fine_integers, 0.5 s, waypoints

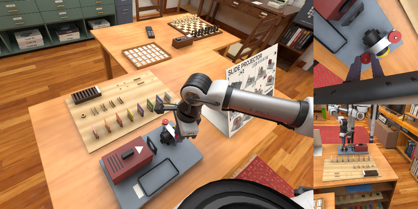R 523 -142 99, 0 0 -100, 98 -18 0, 23. Base. Camera 289 61 578, 61 -27 -75, -31 -95 9
52299,-14164,9858,-24125,-20112,-100,2277,0,0,0

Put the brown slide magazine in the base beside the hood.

52300,-14162,9956,-24204,-20028,-108,3377,1,-2,1
